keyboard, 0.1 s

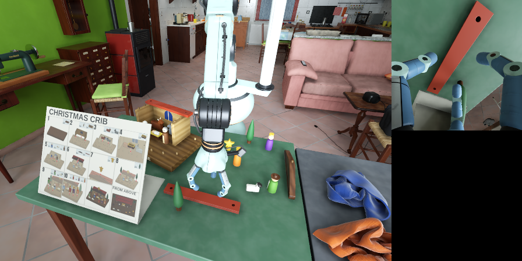R 45 477 437, 0 100 2, -32 1 -95, 70, tips 0 -43 147, 37 21 147, -37 22 147. Base. Camera 559, 0 54 84, 100 0 0

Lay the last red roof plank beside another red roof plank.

> d1 f9 s1
